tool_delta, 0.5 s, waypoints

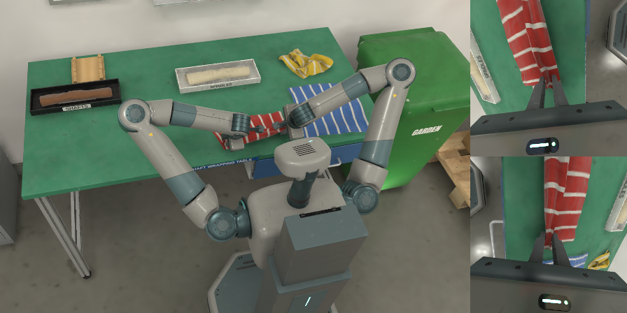R 255 1312 1136, -12 87 48, -21 -50 84, 17. L 37 1311 1069, -11 88 46, 21 47 -86, 17. Base. Camera 2195, 4 80 60, 100 -5 0

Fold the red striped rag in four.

R500504445 L501496445500500500500 B500500500
